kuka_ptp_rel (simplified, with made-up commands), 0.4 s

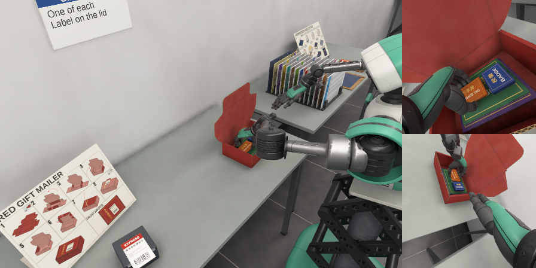R joints 106 87 -106 117 93 -50 -10, 446 -302 149, -5 -3 -100, 79 62 -6, 30, tips 55 104 74, 27 143 97, 5 154 102, -18 145 98, -40 123 85. L joints 91 16 -110 84 46 -56 85, 570 -30 37, 1 -3 -100, -100 9 -2, 51, tips 14 -14 124, 21 -80 125, 4 -80 125, -12 -78 122, -28 -77 109. Torso joints 252. Base. Camera 62 977 930, 50 -63 -59, -81 -59 -6

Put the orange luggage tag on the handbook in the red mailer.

R: PTP_REL {A1 0.00, A2 -0.05, A3 0.00, A4 -0.03, A5 -0.01, A6 0.00, A7 0.03}
R: GRIP(29.2)
L: GRIP(59.5)
L: SET_thumb({thumb_x -0.4, thumb_y 13.1, thumb_z 0.7})
L: SET_index({index_x 0.1, index_y -9.6, index_z 0.2})
L: SET_middle({middle_x -0.1, middle_y -7.6, middle_z 0.6})
L: SET_ring({ring_x -0.1, ring_y -7.7, ring_z 0.2})
L: SET_little({little_x 0.0, little_y -4.8, little_z 0.0})
